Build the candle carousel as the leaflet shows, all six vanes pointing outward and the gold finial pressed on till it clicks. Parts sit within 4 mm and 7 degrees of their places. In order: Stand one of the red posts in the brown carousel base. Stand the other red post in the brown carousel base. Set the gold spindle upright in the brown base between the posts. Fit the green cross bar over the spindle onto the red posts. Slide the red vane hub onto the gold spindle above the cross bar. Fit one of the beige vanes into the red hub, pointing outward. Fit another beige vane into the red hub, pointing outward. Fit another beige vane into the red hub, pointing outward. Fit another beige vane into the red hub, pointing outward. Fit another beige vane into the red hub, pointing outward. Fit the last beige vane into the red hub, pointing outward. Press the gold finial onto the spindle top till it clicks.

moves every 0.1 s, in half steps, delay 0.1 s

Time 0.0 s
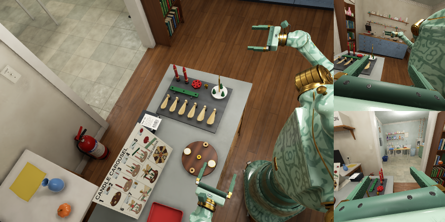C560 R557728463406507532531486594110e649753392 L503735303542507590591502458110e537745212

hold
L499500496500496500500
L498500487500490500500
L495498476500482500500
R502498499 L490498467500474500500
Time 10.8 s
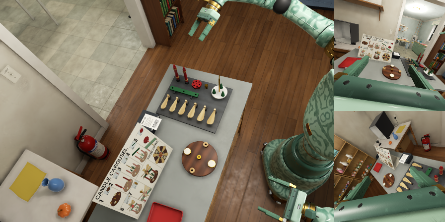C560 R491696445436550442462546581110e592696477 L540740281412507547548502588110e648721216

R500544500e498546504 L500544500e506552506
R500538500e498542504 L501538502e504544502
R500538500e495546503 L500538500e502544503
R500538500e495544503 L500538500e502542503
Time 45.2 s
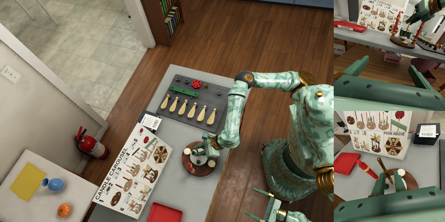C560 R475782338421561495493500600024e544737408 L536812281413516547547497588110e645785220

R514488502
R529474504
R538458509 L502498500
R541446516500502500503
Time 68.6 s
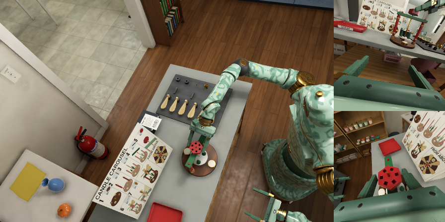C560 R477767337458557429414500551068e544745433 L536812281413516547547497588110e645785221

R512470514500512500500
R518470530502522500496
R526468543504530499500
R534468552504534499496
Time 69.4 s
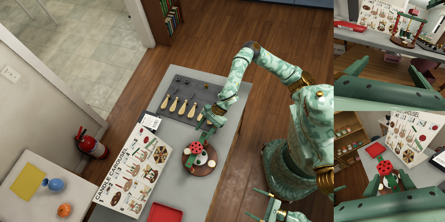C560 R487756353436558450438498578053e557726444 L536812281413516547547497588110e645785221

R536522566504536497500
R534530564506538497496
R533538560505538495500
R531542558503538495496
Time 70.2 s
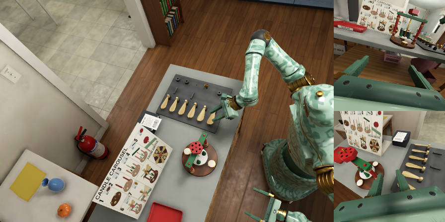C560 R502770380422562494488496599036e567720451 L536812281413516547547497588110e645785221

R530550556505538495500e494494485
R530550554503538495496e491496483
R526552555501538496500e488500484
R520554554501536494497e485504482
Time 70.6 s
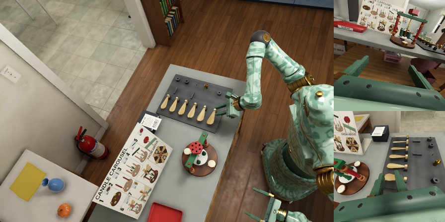C560 R508780393425564516516494599028e566719449 L536812281413516547547497588110e645785220

R513550545503532493500e479508481
R505544534503528495500
R497534521502520498500
R496524513500512498500
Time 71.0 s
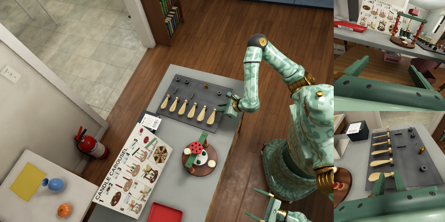C560 R511791402433566535539492592025e562721445 L536812281413516547547497588110e645785221

R497514507
R498504502500502500500
R500500500
hold
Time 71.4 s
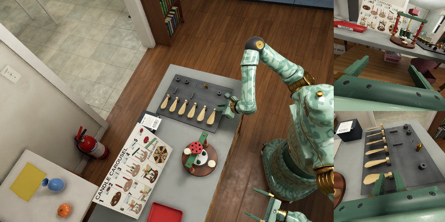C560 R510795404435566538544492589025e560723444 L536812281413516547547497588110e645785221

hold
R495508505
R489516508
R485522510498498502500
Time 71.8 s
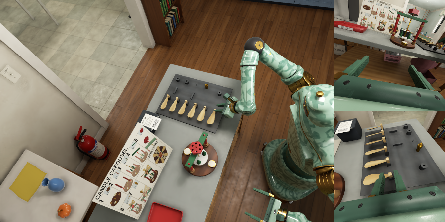C560 R509796405435566538544491589025e560723444 L536812281413516547547497588110e645785221

R483524511
R487520508
R493516505
R496508503
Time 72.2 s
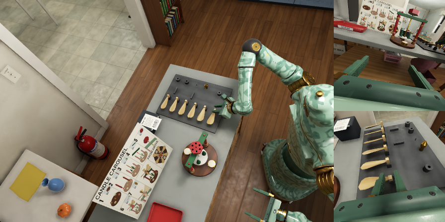C560 R506801407435566537544492590025e558727446 L536812281413516547547497588110e645785221

hold
hold
R502498500500500500475
hold
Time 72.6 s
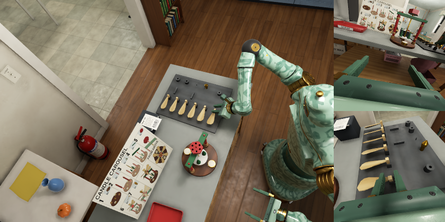C560 R505802407435566537544492590025e557728446 L536812281413516547547497588110e645785221

hold
hold
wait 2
R502482500
R500464498
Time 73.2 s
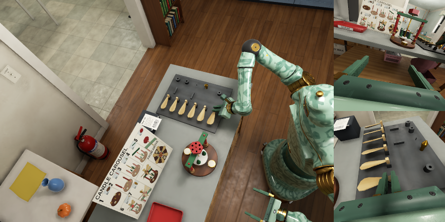C560 R506802407435566537544492590010e557728446 L536812281413516547547497588110e645785221

R496446488500496500500
R492436475498492500500
R492422461498490502500
R495412450498488502500e523460480
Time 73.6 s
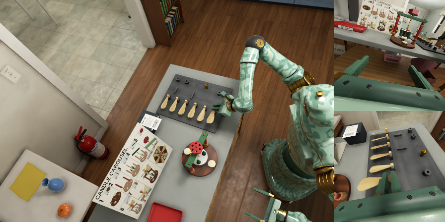C560 R504789403433566534540493591010e561723447 L536812281413516547547497588110e645785221

R498408442498488500500
R497410438498486500500
R494416432498486500500
R489422427498486500500
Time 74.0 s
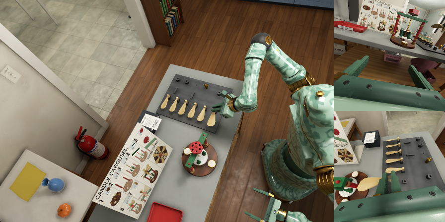C560 R503769390430566527531495595010e566715441 L536812281413516547547497588110e645785221

R482430420498486500500
R477440412496486503500
R470454407496486503500
R462464405496486501500
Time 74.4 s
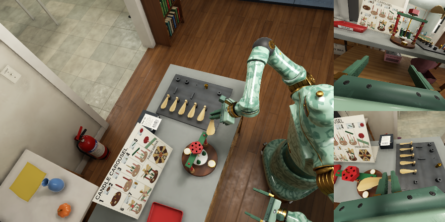C560 R499754371427566518521496598010e565710430 L536812281413516547547497588110e645785220

R456474403496486501500
R452484404498486502500
R448492407498486502500
R446498409496486503500
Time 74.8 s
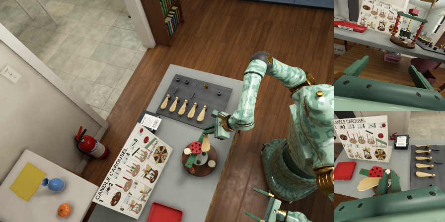C560 R488749350426567510511497599010e560713412 L536812281413516547547497588110e645785220

R450504420496488503500
R456508436496490503500
R469508456498492502500
R480508475498496502500
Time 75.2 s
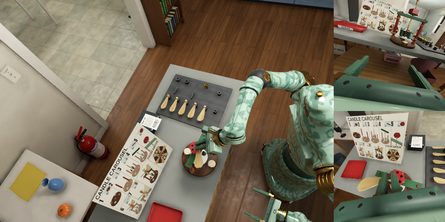C560 R478750334426567503503499600010e555721396 L536812281413516547547497588110e645785220

R488506488498498502500
hold
R500500500
hold
hold
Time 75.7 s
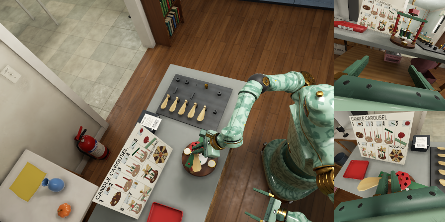C560 R476751331425566501502500600010e554724392 L536812281413516547547497588110e645785221

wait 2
R501500506
R500502512
R500502516500498500500
R502502514
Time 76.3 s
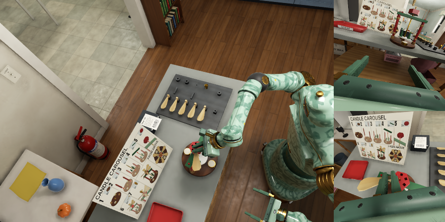C560 R476752332425566501501500600010e554723393 L536812281413516547547497588110e645785221

R501504508
R500508502
R500510500
R502510500
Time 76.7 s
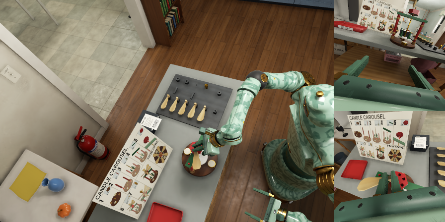C560 R476754334425566501501500600010e553723396 L536812281413516547547497588110e645785221

R502512500
R500514502
R500516502
R502516500
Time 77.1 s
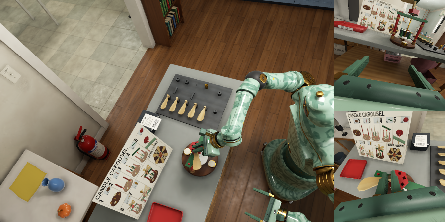C560 R476757334425566501501500600010e552724396 L536812281413516547547497588110e645785221

hold
hold
hold
R502498500498492500500
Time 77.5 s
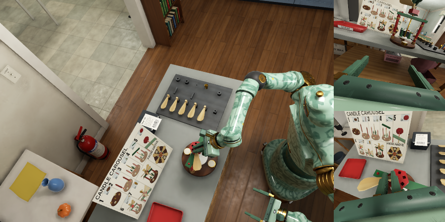C560 R476758334425566501501500600010e552725397 L536812281413516547547497588110e645785221

R504498499498484502500
R506498501500476500500
R506496499500468500500
R506498499500464500500
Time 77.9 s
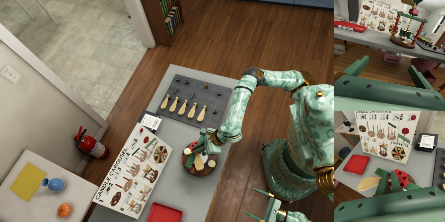C560 R477758334425566490486500599010e551725402 L536812281413516547547497588110e645785221

R508498501500464500500
R508498501498464500500
R508498501498464500500
R506498501500462500500
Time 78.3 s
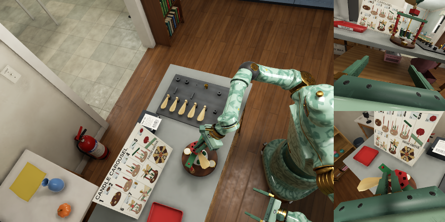C560 R478758333431566470460500592010e548728413 L536812281413516547547497588110e645785221

R508498501500462500500
R508498501498464500500
R507498503498464500500
R507498503500464500500
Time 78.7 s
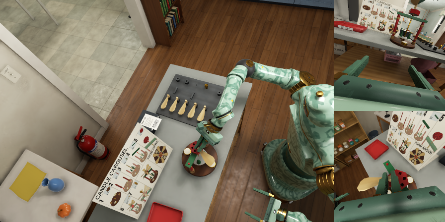C560 R480758333442566451436500577010e546733422 L536812281413516547547497588110e645785221

R507498503500464500500
R507500503500466500500
R505500505500470500500
R505500503500476500500
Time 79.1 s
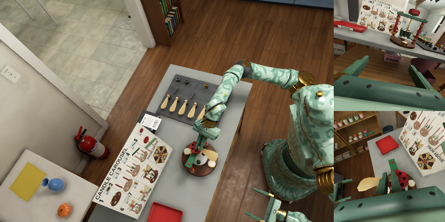C560 R481759334457566438418500557010e544739426 L536812281413516547547497588110e645785221

R504498501498484500510
R502500500500492500507
hold
R502498500
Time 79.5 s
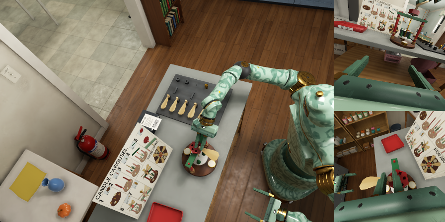C560 R481759334464566434412500548017e543742426 L536812281413516547547497588110e645785221

hold
hold
hold
R500488502500502500500
R503474508500504500500
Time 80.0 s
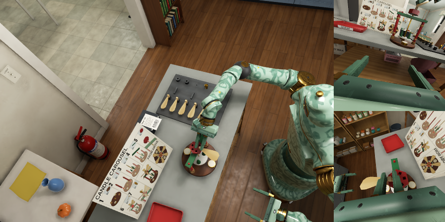C560 R481758334464566434412500548017e543742426 L536812281413516547547497588110e645785221

R507466521500512502500
R508466539500522502500
R512466557500530500500
R514470571502534500500
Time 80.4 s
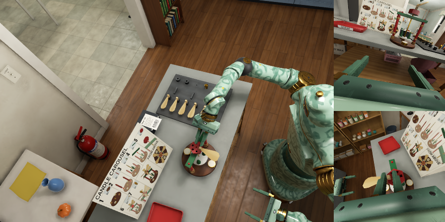C560 R482752339457566438417499556017e546737430 L536812281413516547547497588110e645785221

R517478578502536502500e540460555
R518488580502538502503
R518502580502538502500
R517516578502536500500
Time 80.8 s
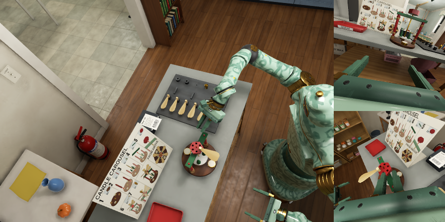C560 R486747356441565452436499577018e554729442 L536812281413516547547497588110e645785221

R517528576504536499500
R517538574504538499500
R518544570502538500500
R518550566502538500500
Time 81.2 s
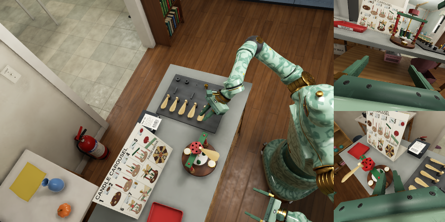C560 R489753373430565471460497592020e561728452 L536812281413516547547497588110e645785221

R517554564504538499500
R517556560504536499503
R517558558504536499500
R517560558504538497500
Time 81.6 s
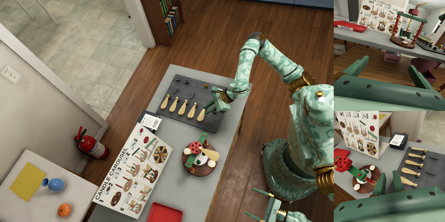C560 R493765387425565493487496599023e565728457 L536812281413516547547497588110e645785221

R517560558504538497500e499496496
R514562557504538499500
R512562557502538500500
R508562553502536498500
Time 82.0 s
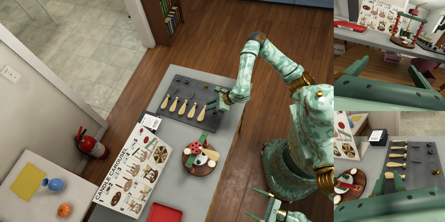C560 R497778400426565515515494599023e565729457 L536812281413516547547497588110e645785221

R500556544504532497500
R495548533504528499500
R491536522502520500500
R492524513500512500500
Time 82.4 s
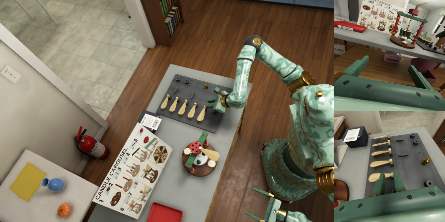C560 R497790410432565534539493592023e561732454 L536812281413516547547497588110e645785221

R495512507500506500500
hold
hold
R502500500
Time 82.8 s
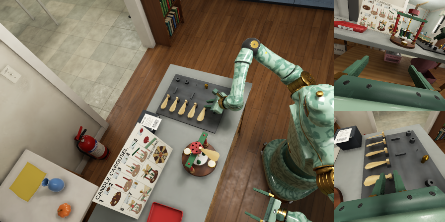C560 R496794412435565538544492589023e559733453 L536812281413516547547497588110e645785221

hold
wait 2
R494510503
R491520505500500498500
R487526508
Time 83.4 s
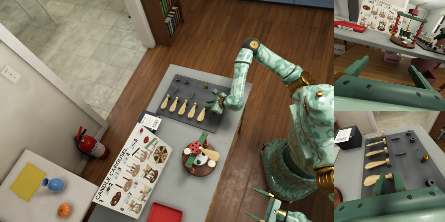C560 R495795412435565538544492589023e558734453 L536812281413516547547497588110e645785221

R487526508
R489522508
R493516505
R496508503
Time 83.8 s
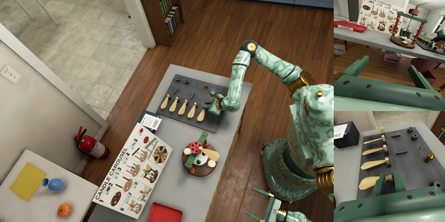C560 R492801414435566538544492589023e556738453 L536812281413516547547497588110e645785221

hold
hold
R502498500500500500477
hold
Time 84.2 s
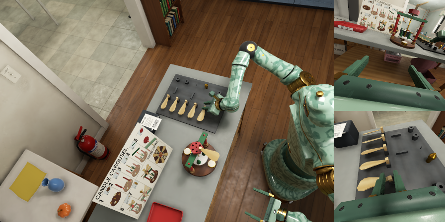C560 R492802414435566538544492589015e556738453 L536812281413516547547497588110e645785221

hold
hold
R500500500
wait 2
R502480500
R501460496500498500500
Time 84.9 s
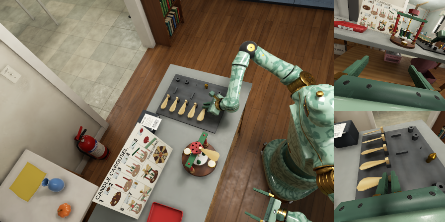C560 R492802414435566538544492589010e556738453 L536812281413516547547497588110e645785221

R500440484498494500500e516468496
R495428468498492500500
R490422447498490500500
R484422430498488502500
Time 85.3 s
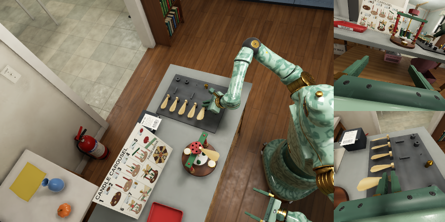C560 R491788409433566534540493591010e559732452 L536812281413516547547497588110e645785220

R477424425498486502500
R473424425498486500500
R469424428496486501500
R467426426496486503500
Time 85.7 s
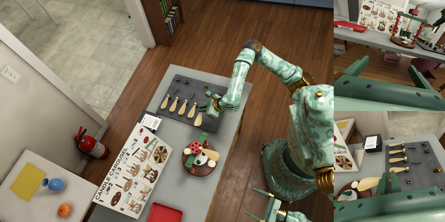C560 R485771392430567527531494595010e557725442 L536812281413516547547497588110e645785220

R469428424498486502500
R470430419498486502500
R471436415496486503500
R475444411496486503500
